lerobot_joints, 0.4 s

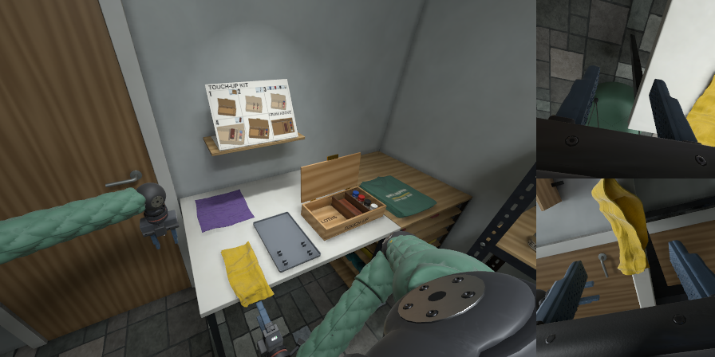R joints 32 52 -107 120 -65 -101 25, 459 -251 -5, 98 -18 0, 0 0 -100, 81. L joints 83 20 -100 90 83 -78 -118, 787 -64 163, 0 0 -100, -18 -98 0, 50. Torso joints 802. Base. Head -35 32. Camera 136 -55 782, 69 -48 -54, -57 -82 0
{"right_j1.pos": 31.8, "right_j2.pos": 52.4, "right_j3.pos": -106.8, "right_j4.pos": 120.4, "right_j5.pos": -65.2, "right_j6.pos": -101.1, "right_j7.pos": 25.5, "right_grip.pos": 74, "left_j1.pos": 83.4, "left_j2.pos": 19.6, "left_j3.pos": -99.9, "left_j4.pos": 90.0, "left_j5.pos": 83.1, "left_j6.pos": -77.7, "left_j7.pos": -118.5, "left_grip.pos": 46, "t1.pos": 802.2, "forward.pos": 0.0, "left.pos": 0.0, "turn_left.pos": 0.0, "pan.pos": -35.0, "tilt.pos": 32.1}

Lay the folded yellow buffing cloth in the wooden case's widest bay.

{"right_j1.pos": 34.1, "right_j2.pos": 52.2, "right_j3.pos": -105.2, "right_j4.pos": 117.6, "right_j5.pos": -62.1, "right_j6.pos": -97.7, "right_j7.pos": 27.1, "right_grip.pos": 74, "left_j1.pos": 83.4, "left_j2.pos": 19.6, "left_j3.pos": -99.9, "left_j4.pos": 90.0, "left_j5.pos": 83.1, "left_j6.pos": -77.6, "left_j7.pos": -118.5, "left_grip.pos": 46, "t1.pos": 802.3, "forward.pos": 0.0, "left.pos": 0.0, "turn_left.pos": 0.0, "pan.pos": -34.9, "tilt.pos": 32.1}
